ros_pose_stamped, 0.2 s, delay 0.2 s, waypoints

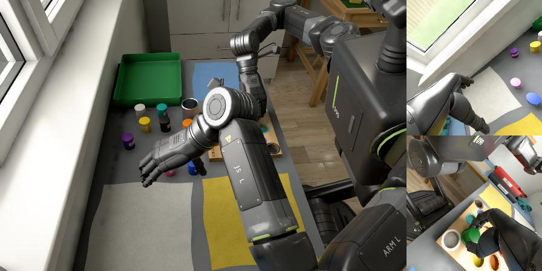R 295 -185 46, 0 0 -100, -25 97 0, 27, tips 15 25 124, 24 66 125, 7 67 125, -11 43 56, -22 42 50. L 529 143 177, 0 0 -100, -100 0 0, 96, tips 15 12 123, 21 -106 124, 4 -106 125, -13 -107 122, -28 -104 102. Base. Camera 476 502 687, -1 -67 -74, -100 1 0
right_pose: {position: {x: 0.2953, y: -0.1848, z: 0.0458}, orientation: {x: 0.128, y: -0.992, z: -0.002, w: 0.000}}
right_gripper: {position: 0.0269}
right_thumb: {thumb_x: 0.0154, thumb_y: 0.0249, thumb_z: 0.1243}
right_index: {index_x: 0.0243, index_y: 0.0663, index_z: 0.1253}
right_middle: {middle_x: 0.0067, middle_y: 0.0673, middle_z: 0.1249}
right_ring: {ring_x: -0.0105, ring_y: 0.0432, ring_z: 0.0560}
right_little: {little_x: -0.0221, little_y: 0.0418, little_z: 0.0505}
left_pose: {position: {x: 0.5289, y: 0.1432, z: 0.1770}, orientation: {x: 0.707, y: -0.707, z: -0.001, w: 0.000}}
left_gripper: {position: 0.0960}
left_thumb: {thumb_x: 0.0151, thumb_y: 0.0120, thumb_z: 0.1231}
left_index: {index_x: 0.0211, index_y: -0.1057, index_z: 0.1242}
left_middle: {middle_x: 0.0040, middle_y: -0.1062, middle_z: 0.1253}
left_ring: {ring_x: -0.0125, ring_y: -0.1069, ring_z: 0.1215}
left_little: {little_x: -0.0281, little_y: -0.1044, little_z: 0.1022}
base: {forward: 0.0000, left: 0.0000, turn_left: 0.000}

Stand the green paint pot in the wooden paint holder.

right_pose: {position: {x: 0.2950, y: -0.1850, z: 0.0437}, orientation: {x: 0.128, y: -0.992, z: -0.002, w: 0.002}}
right_gripper: {position: 0.0125}
right_thumb: {thumb_x: 0.0154, thumb_y: 0.0239, thumb_z: 0.1243}
right_index: {index_x: 0.0243, index_y: 0.0663, index_z: 0.1263}
right_middle: {middle_x: 0.0067, middle_y: 0.0663, middle_z: 0.1249}
right_ring: {ring_x: -0.0108, ring_y: 0.0434, ring_z: 0.0559}
right_little: {little_x: -0.0217, little_y: 0.0418, little_z: 0.0504}
left_pose: {position: {x: 0.5292, y: 0.1434, z: 0.1766}, orientation: {x: 0.707, y: -0.707, z: -0.001, w: 0.000}}
